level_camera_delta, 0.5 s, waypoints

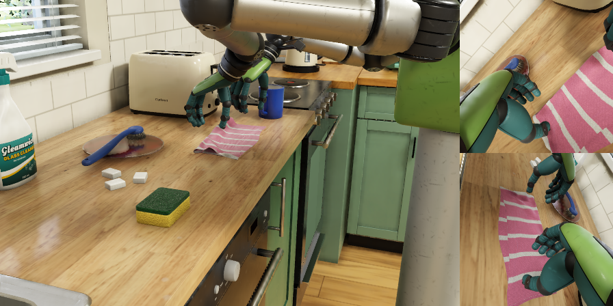R 64 316 1330, -1 100 0, -77 0 -64, 46, tips 15 16 124, 21 77 125, 4 77 125, -12 78 121, -28 79 110. L -43 319 1180, 0 100 0, 88 0 -47, 46, tips 15 -17 124, 21 -78 125, 4 -77 125, -13 -78 122, -27 -80 109. Camera 391, 0 32 95, 100 -1 0

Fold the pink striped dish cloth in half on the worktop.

R492507474500465500499t500500500i500500500m500500500r500501500l500500500 L494503528501567500499t500500500i500500500m500500500r500500500l500500500
